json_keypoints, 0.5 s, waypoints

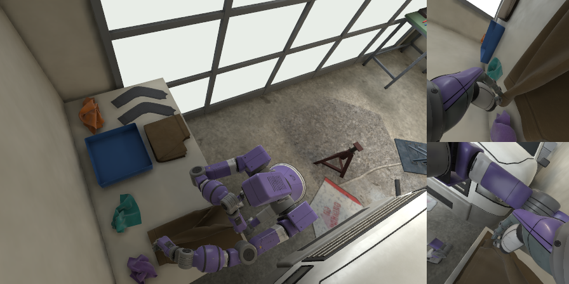R 339 45 153, -9 2 -100, 2 100 2, 0, tips 15 46 122, 24 55 125, 4 54 124, -13 50 122. L 744 -81 87, 50 -6 -86, 2 100 -6, 0, tips 16 -47 121, 24 -59 126, 4 -49 121, -12 -50 122. Base. Camera 729 39 1469, -36 -32 -87, -83 54 15
{"right": {"points": [350.4, 43.3, 272.6, 339.1, 35.4, 153.0, 339.4, 55.4, 153.3], "thumb": [15.5, 45.7, 121.7], "index": [24.2, 54.6, 124.6], "middle": [3.9, 54.3, 124.3], "ring": [-12.6, 50.4, 122.1]}, "left": {"points": [684.3, -73.4, 190.9, 744.2, -71.1, 86.5, 743.8, -91.1, 87.7], "thumb": [16.1, -47.3, 121.2], "index": [23.6, -58.8, 126.2], "middle": [4.0, -49.0, 121.1], "ring": [-12.1, -50.1, 121.6]}, "base": [0.0, 0.0, 0.000]}

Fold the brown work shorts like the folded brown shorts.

{"right": {"points": [353.7, 79.8, 227.6, 342.8, 68.5, 108.2, 343.3, 88.5, 107.9], "thumb": [20.0, 72.8, 106.0], "index": [19.8, 37.1, 116.5], "middle": [4.5, 45.9, 119.9], "ring": [-12.5, 51.0, 122.0]}, "left": {"points": [688.1, -48.0, 168.9, 747.7, -49.3, 64.2, 747.3, -69.2, 66.2], "thumb": [19.2, -71.9, 106.4], "index": [19.5, -34.8, 115.4], "middle": [4.3, -46.9, 120.1], "ring": [-12.1, -50.5, 121.7]}, "base": [0.0, -0.1, 0.000]}
